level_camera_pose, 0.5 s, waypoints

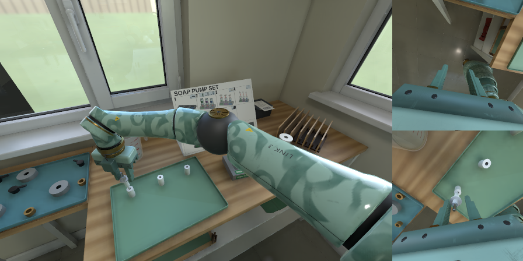R -233 440 331, 0 100 0, 99 0 -13, 34. L -495 325 34, -1 100 0, 91 1 40, 46. Base. Head -24 37. Camera 551, 0 60 80, 100 0 0
R442610333500600500599500487034 L376581258499600500591501540046 B500500500 E500500

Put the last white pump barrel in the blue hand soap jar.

R442610333500600500599500487000
